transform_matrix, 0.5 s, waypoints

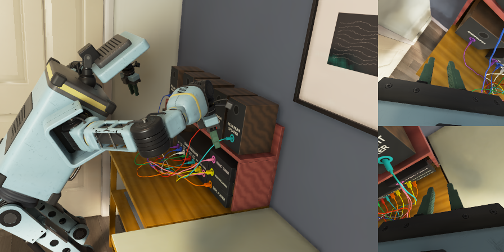R 539 -372 1068, 36 -10 -93, -26 -97 0, 28. L 452 441 1045, 33 16 -93, 42 -91 0, 29. Base. Camera -69 -1401 1537, 41 85 -33, 91 -40 9
right matrix: 0.895 -0.257 0.364 0.539 -0.239 -0.966 -0.095 -0.372 0.376 -0.002 -0.926 1.068; gripper: 0.028
left matrix: 0.846 0.416 0.333 0.452 0.386 -0.909 0.156 0.441 0.368 -0.004 -0.930 1.045; gripper: 0.029
base: 0.000 0.000 0.000

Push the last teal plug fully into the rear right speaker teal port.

right matrix: 0.845 -0.415 0.337 0.454 -0.385 -0.910 -0.154 -0.401 0.371 0.001 -0.929 1.046
left matrix: 0.846 0.417 0.333 0.452 0.386 -0.909 0.157 0.441 0.369 -0.004 -0.930 1.045
